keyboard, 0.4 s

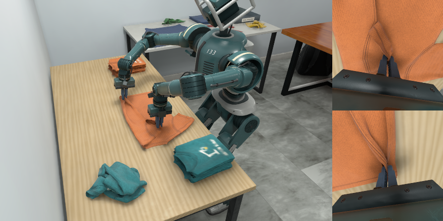R -246 815 1301, -10 99 -3, -92 -10 -38, 5. L -36 816 1040, -5 100 -2, 93 5 35, 7. Base. Camera 1619, 0 57 82, 100 0 0

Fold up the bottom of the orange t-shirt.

R> x5
